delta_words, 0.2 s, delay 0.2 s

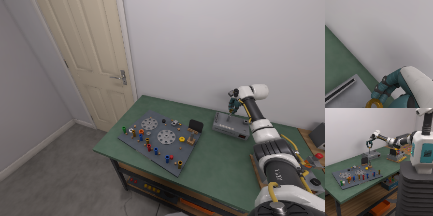R 444 510 620, 0 100 0, 12 0 99, 25, tips 15 25 124, 24 64 126, 6 65 125, -10 42 56, -22 41 51. Base. Head -22 38. Camera 1524, 0 62 78, 100 0 0

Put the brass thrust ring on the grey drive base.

R left 1 down 8 away 2 tipaway 1 close 15t501517496i498491497m500493497r500500500l501499501 B500500500
